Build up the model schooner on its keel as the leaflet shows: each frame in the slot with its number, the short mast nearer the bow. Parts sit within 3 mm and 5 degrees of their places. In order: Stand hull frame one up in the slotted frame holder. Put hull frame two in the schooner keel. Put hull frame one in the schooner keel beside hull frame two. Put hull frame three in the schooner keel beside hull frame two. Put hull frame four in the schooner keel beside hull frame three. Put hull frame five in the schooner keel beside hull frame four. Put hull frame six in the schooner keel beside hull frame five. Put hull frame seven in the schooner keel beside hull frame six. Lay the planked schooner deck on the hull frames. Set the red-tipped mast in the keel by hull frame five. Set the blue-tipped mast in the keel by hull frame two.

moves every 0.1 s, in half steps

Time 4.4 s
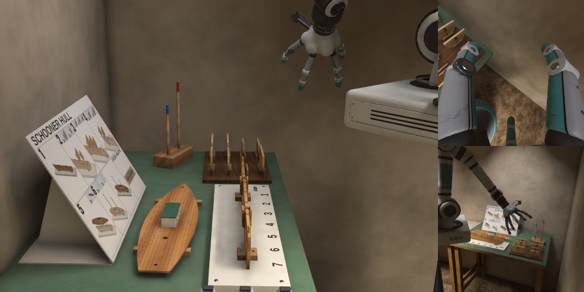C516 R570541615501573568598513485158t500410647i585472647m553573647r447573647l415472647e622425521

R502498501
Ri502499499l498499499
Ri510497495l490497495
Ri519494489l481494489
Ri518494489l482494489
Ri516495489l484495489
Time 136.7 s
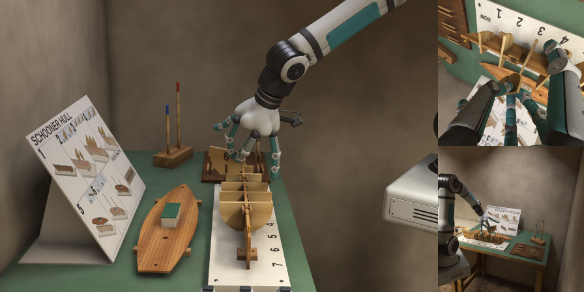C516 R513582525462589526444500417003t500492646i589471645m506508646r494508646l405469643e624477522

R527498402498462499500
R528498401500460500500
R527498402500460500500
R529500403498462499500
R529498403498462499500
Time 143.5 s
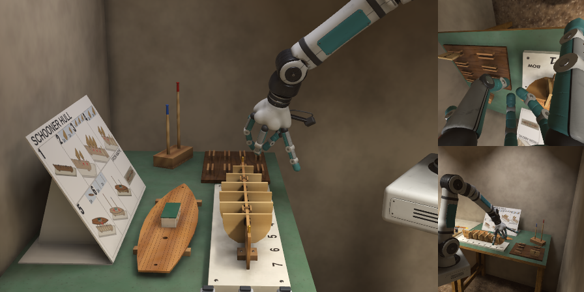C516 R529592578477591535415499448020t500482647i613463629m511514647r490514647l389464631e624477530

R505498608500532500500
R506498606500532500500
R506498606503532499500
R506498606501532498500
R504498605500534500500
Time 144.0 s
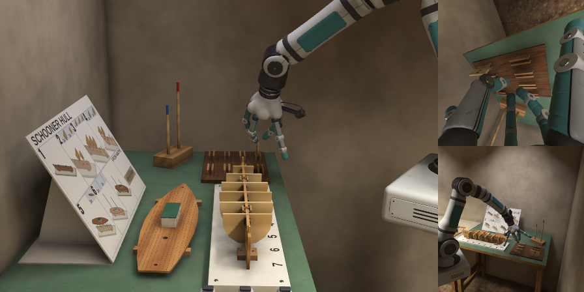C516 R530592607489591539403499475020t500482647i613463629m511514647r490514647l389464631e614481539

R506498606500534500500
R506498606501532498500
R506498602501530498500
R505508579502524501500
R506514553502516501500
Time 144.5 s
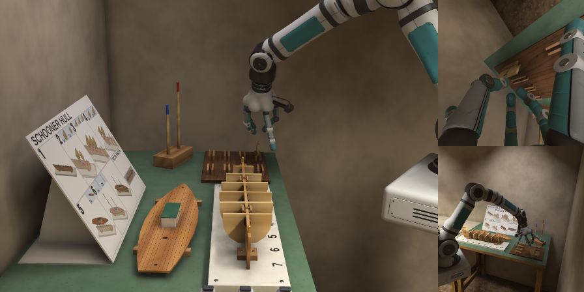C516 R532594632500592540400500501020t500482647i613463629m511514647r490514647l389464631e605488552

R504510526
R503502508500502500500
hold
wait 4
R503498499
hold
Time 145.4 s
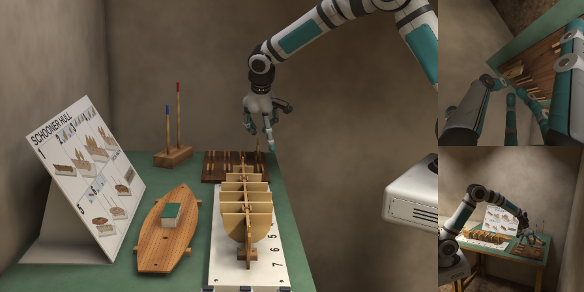C516 R532594634501592540400500503020t500482647i613463629m511514647r490514647l389464631e603490554

R503498499
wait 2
R503520499
R503540499
R502550501
R502546501
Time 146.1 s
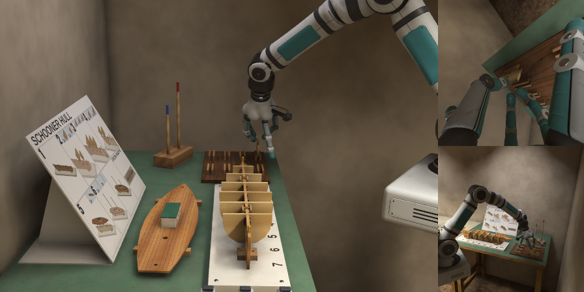C516 R532601634501592540400500503020t500482647i613463629m511514647r490514647l389464631e601492556

R503538499
R503528499
R504514500
hold
R502498501
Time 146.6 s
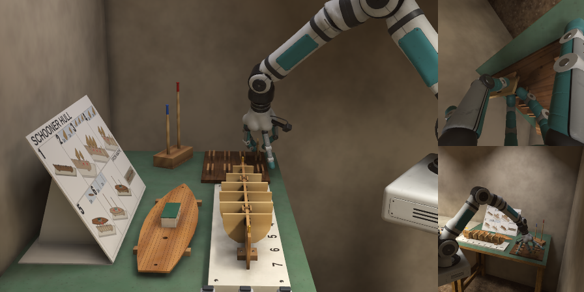C516 R532608634501592540400500503020t500482647i613463629m511514647r490514647l389464631e599493557

Rt500502500m499499500r501499500l498499498
Rt500505500m497496500r503496500
Rt500505500
Rt500505500m497496500r503496500
Rt500505500m497496500r503496500
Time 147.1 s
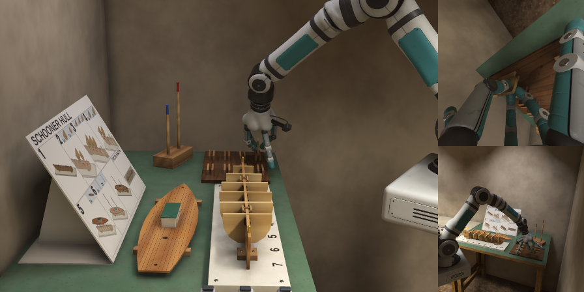C516 R532608634501592540400500503009t500488647i613463629m508510647r492511647l388463630e599494557

Rt500505500m497496500r503496500
Rt500505500m496495500r503495500
Rt500504498m497497498r503497498
Rt500510493i498501502m494492493r506492493l502501502
Rt500517488i495502505m490487489r510487489l505502505
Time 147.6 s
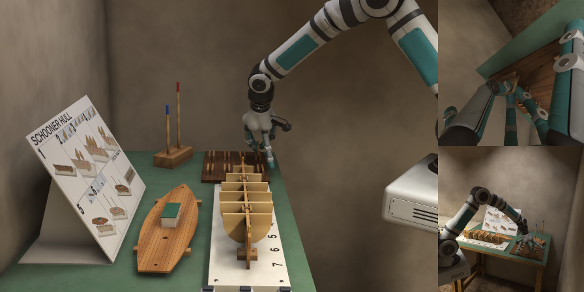C516 R532608634501592540400500503004t500491647i612463630m506508647r494508647l388464630e599494557

Rt500518487i493503506m489486488r511486488l508502507
Ri493502506m490486489r510486489l508502506
Rt500517489i494502505l507502506
Ri494502505r510487490l505502504
Rl506502504
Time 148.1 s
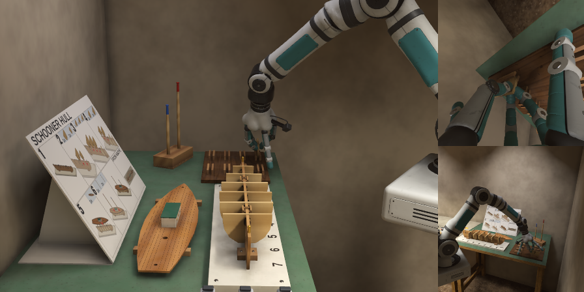C516 R532608634501592540400500503003t500492646i602467638m506508647r494508646l398467639e599494557

R503494499l504501503
R503472499
R502446496i499500501l502501501
R501426483502496501500l499500499
R501422465502492501500
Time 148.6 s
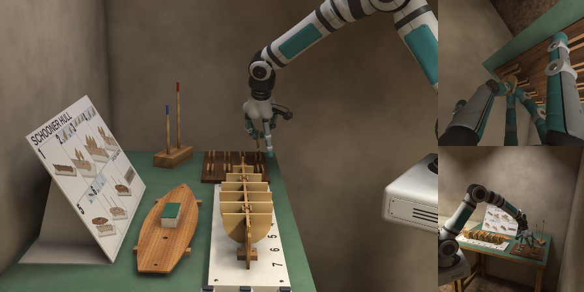C516 R532596631500591541400500501003t500492646i599468641m506508647r494508646l402468641e602490554

R500432443500484500500l502501501
R500448423500478500500
R500462410500476500500
R498474404500474500500l504501502
R498484400498472499500
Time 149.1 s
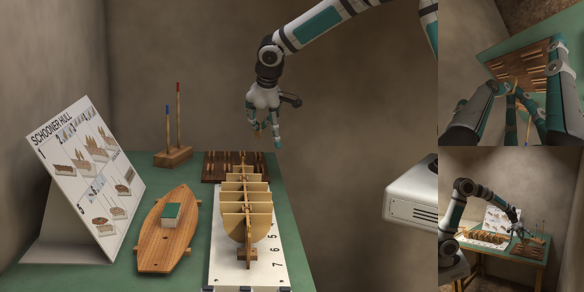C516 R531585609491591541402500480003t500492646i598468641m506508647r494508646l406469643e614481541

R498490398497472501500
R499494396499472502500l503501501
R498498394499472502500
R498500394498470499500l503501501
R497500395498470499500
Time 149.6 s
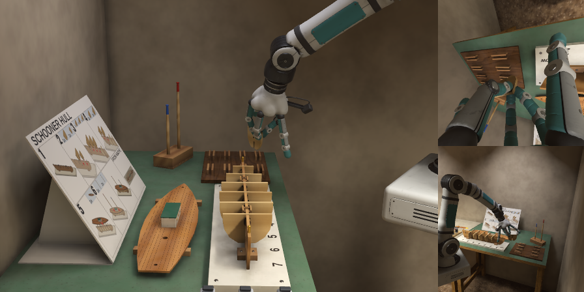C516 R529585581481591537411500455003t500492646i598468641m506508647r494508646l410471644e624477531

R497498395499472502500
R499498396499472502500
R499498396498470499500
R497498395498470499500
R496498395497470501500
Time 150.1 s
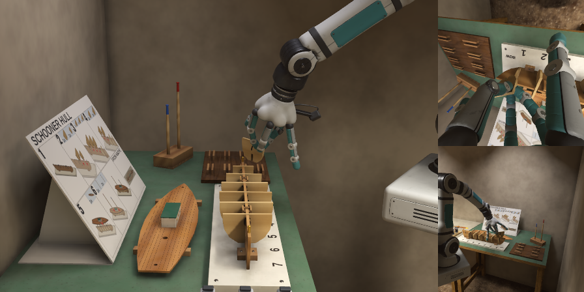C516 R528585552472591531426500433003t500492646i598468641m506508647r494508646l410471645e632476526

R497498395497470501500
R497498395499472502500
R497500395500472500500
R497500395498470499500
R497498397497470501500
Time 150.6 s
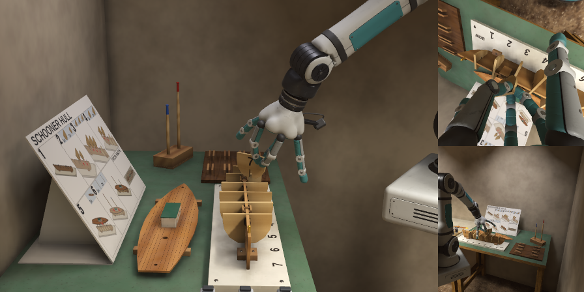C516 R527585524464591522447499415003t500492646i598468641m506508647r494508646l410471645e635475524

R497498397497470501500
R496498395500470500500
R496498395500470500500
R495498396497472501500
R497498397497472501500
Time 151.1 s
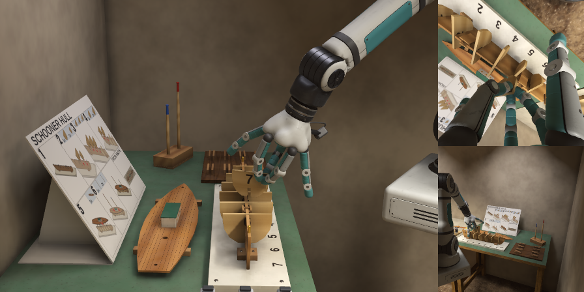C516 R525585495459591512471499404003t500492646i598468641m506508647r494508646l410471645e632476521

R497500397497470501500
R497500397497470501500
R497498402500472500500
R496498417500476500500
R497498439497482501500
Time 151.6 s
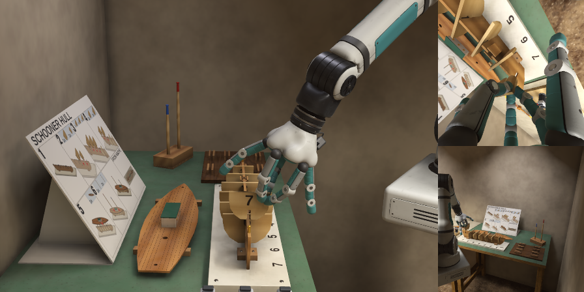C516 R524585471458591503493500400003t500492646i598468641m506508647r494508646l410471645e626477515

R501498470497490501500
R502498492
hold
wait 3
R501500503
hold
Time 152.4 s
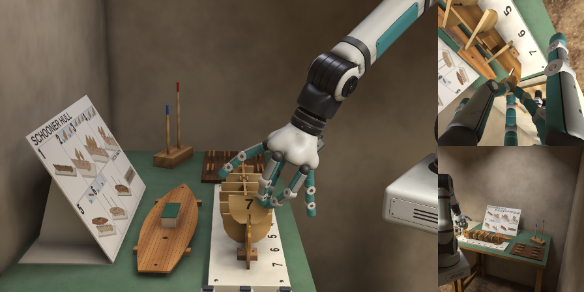C516 R524585467457591500497498400003t500492646i598468641m506508647r494508646l410471645e625477514

R503498503
hold
R501498503
hold
R502504501
R502510501502500501500
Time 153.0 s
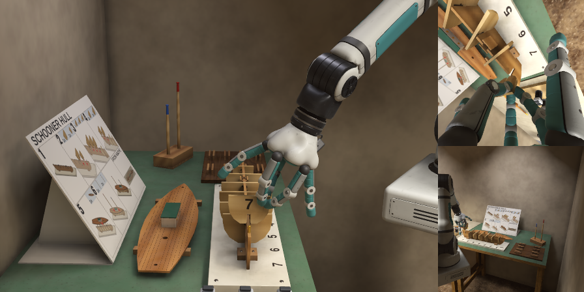C516 R524585467457590500497498400003t500492646i598468641m506508647r494508646l410471645e625477514

R502516501
R502520501
R504522502
R502524501
R502524501
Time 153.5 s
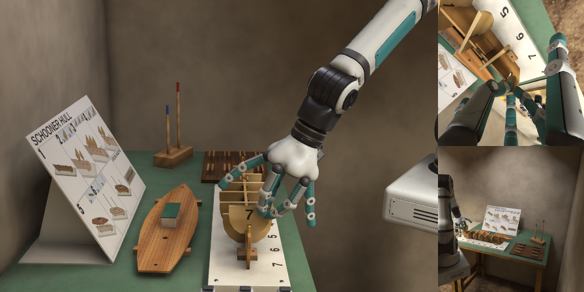C516 R524591467457590500497499400003t500492646i598468641m506508647r494508646l410471645e623478512

R502526501
R502530501m489487489
R501534503
R501530503
R502522501
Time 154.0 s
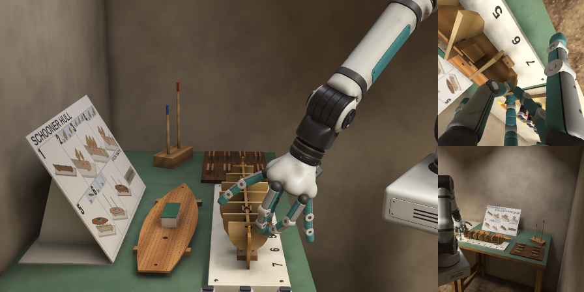C516 R524599467457590501497499400003t500492646i598468641m506508646r494508646l410471645e619479510

R502510501
hold
hold
hold
Rt500509495i501500500m495493496r505493496
Rt500499500m500499500r500499500
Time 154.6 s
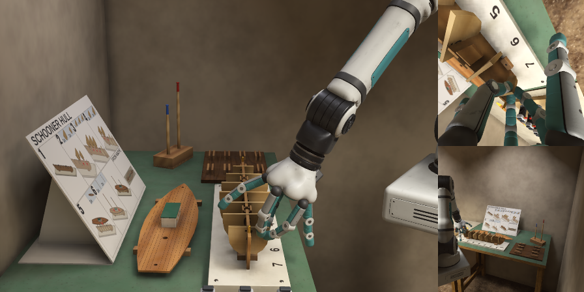C516 R524601467457590500497499400003t500491646i598468641m506508647r494508647l410471645e618480509

Rm500501500r500501500
Rm500501499r500500499
R499500502t500500499i499500501m500501499r500501499
Rt500499499i500500501m500501499r499501499
Rt500495500i501500500m502503500r497503500l498500499
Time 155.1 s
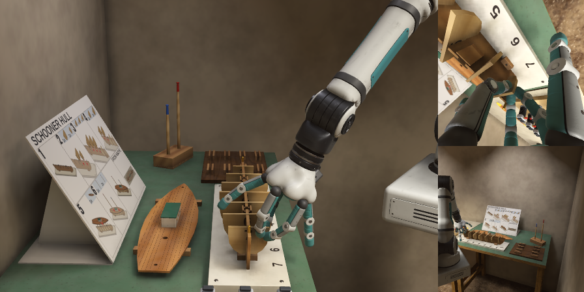C516 R524601467457590500497499400008t500489646i599468641m507510647r493510647l410471645e618480509

R502498501t500493500i507498495m503504500r497504500l489496494
Ri506498496l487496492
Rt500497500i510497492l487496492
Ri509497493l488496492
Ri506498495l491497493
